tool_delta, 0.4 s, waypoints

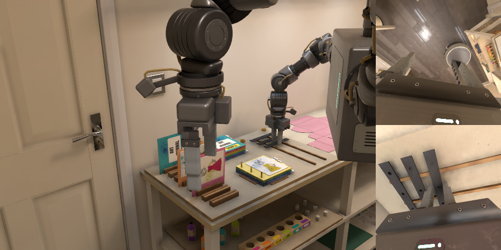R 390 707 1607, 0 100 0, 58 0 -82, 22. L 13 274 542, 0 100 0, 25 0 97, 110. Base. Camera 1521, -1 35 94, 100 4 0

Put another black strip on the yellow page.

R499500493500500499478 L500500500 B500500500
